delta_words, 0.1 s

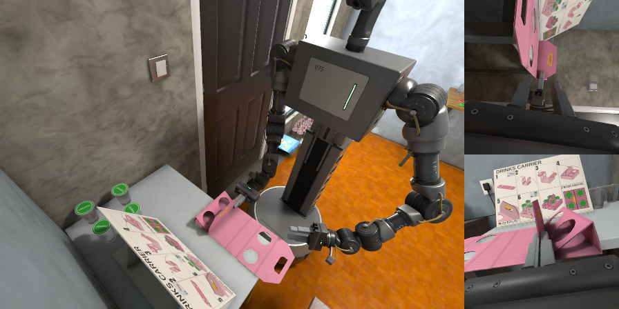R 56 794 524, -63 -10 -77, -77 -5 63, 1. L 282 790 401, -99 4 14, -1 -98 20, 34. Base. Camera 1581, 4 69 73, 100 -6 0

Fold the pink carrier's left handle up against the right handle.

R down 6 tipaway 1 tipright 1 close 1 L right 8 down 21 near 7 tipaway 9 ccw 7 tipleft 1 B500500500
